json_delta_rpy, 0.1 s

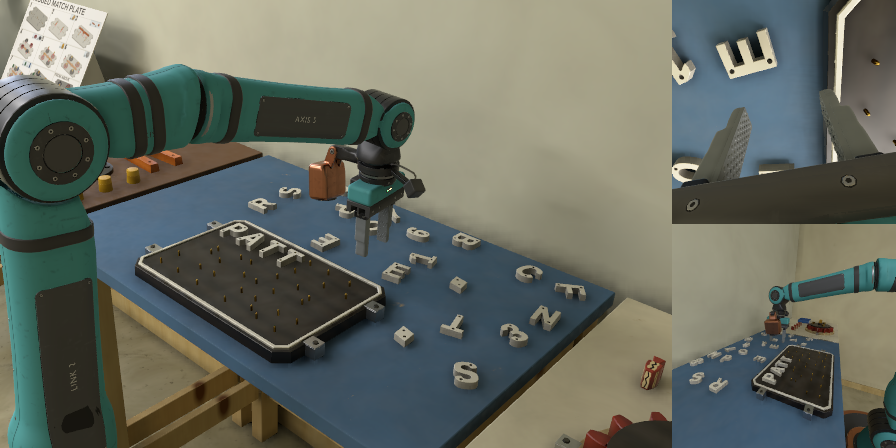R 560 -261 67, 0 1 -100, -96 26 0, 58. Camera -517 -557 652, 85 29 -44, 34 -94 4

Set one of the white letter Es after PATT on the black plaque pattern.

{"arm": {"position": {"x": 3.3, "y": -8.8, "z": -5.5}, "rotation": {"roll": -0.1, "pitch": 0.0, "yaw": 0.5}}}
